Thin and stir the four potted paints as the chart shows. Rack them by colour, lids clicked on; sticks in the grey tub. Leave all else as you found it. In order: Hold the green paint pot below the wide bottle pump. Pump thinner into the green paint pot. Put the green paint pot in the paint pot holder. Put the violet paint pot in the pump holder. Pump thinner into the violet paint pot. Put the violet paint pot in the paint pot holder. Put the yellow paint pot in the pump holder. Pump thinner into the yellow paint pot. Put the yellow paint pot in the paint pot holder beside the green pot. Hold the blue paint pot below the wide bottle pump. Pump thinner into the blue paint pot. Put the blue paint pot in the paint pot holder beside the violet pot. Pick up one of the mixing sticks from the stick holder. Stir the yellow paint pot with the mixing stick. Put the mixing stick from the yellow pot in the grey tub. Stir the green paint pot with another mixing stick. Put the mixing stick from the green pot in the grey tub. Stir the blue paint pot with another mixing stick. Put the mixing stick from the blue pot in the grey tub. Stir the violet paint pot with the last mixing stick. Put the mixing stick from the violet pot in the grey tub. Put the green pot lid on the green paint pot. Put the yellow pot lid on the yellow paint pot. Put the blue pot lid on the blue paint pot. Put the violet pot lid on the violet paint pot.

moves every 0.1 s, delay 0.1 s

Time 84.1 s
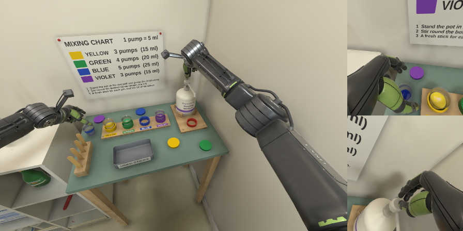C543 R517581413504597526513474596002t515538624i523556626m506555625r490541566l478539560e554558314 L396616370536587535570500428080t515501624i524406625m506405625r490460566l479461559e372562262 E500543

hold
hold
hold
hold
hold
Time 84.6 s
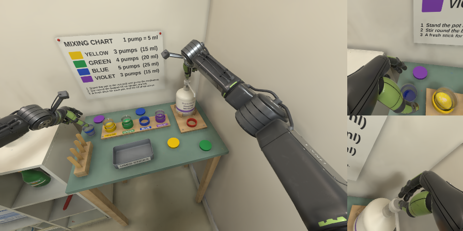C543 R517581413504597526513474596002t515538624i523556626m506555625r490541566l478539560e554558313 L393617369536587535570500428080t515501624i524406625m506405625r490460566l479461560e372562260 E500543

L501504498t500495500i500504500m500502500
L501510498t500492500i500507500m500505500
L502515498i500507500
L502517498t500493500i500507500m500505500e502503504
L502518498501500500500t500494500i500506500m500505500
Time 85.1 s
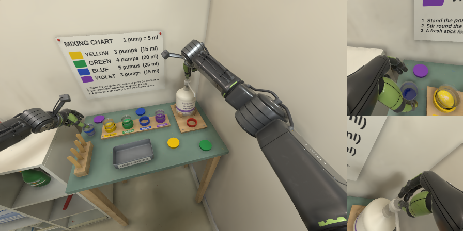C543 R517581413504597526513474596002t515538624i523556626m506555625r490541566l478539560e554558313 L393621368536587534570500428068t515494624i524412625m506410625r490460566l479461560e372563260 E500543

L501516499t500494500i500506500m500505500
L501514499t500495500i500506500m500505500
L501510499t500495500i500505500m500505500
L501506499i500505500m500505500
L501503499t500496500i500505500m500505500
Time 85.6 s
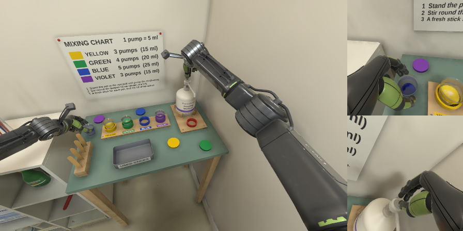C543 R517581413504597526513474596002t515538624i523556626m506555625r490541566l478539560e554558313 L393630368536586535570500428051t515486624i524422625m506417625r490460566l479461560e373566262 E500543

L501501499t500501500i500499500m500505500
Lm500505500
Lm500505500
Lm500505500
Lm501500500
